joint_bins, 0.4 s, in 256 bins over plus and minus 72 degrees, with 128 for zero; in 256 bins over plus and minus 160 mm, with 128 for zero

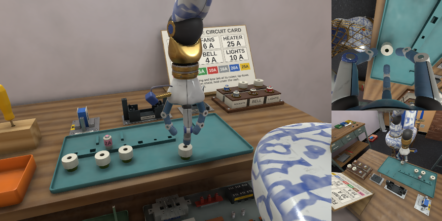R joints -58 29 -23 125 24 30 30, 346 228 80, -2 0 -100, 97 -23 -2, 47, tips 0 -32 146, 27 16 146, -27 16 147. Torso joints 579. Base. Camera -110 384 371, 88 -21 -43, -24 -97 -4

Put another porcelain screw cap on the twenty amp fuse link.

135 136 136 128 134 119 122 81 128 130 128 126 127 128 130 127 128 128 128 128 128
